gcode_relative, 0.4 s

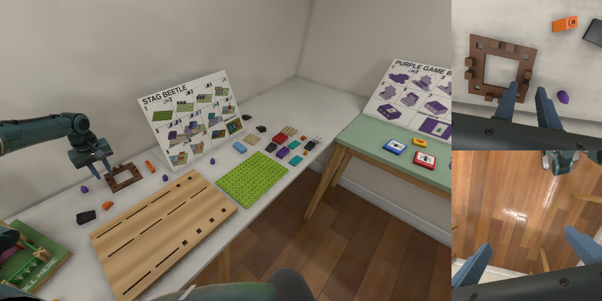R 271 -388 281, 1 1 -100, 0 100 1, 110. L 451 569 60, 0 0 -100, -83 56 0, 28. Base. Camera 110 23 585, 72 20 -66, 27 -96 0

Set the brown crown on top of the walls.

T2 G91 G1 X0.2 Y-0.2 Z-20.3 A0.0 B0.0 C0.0 S26.3
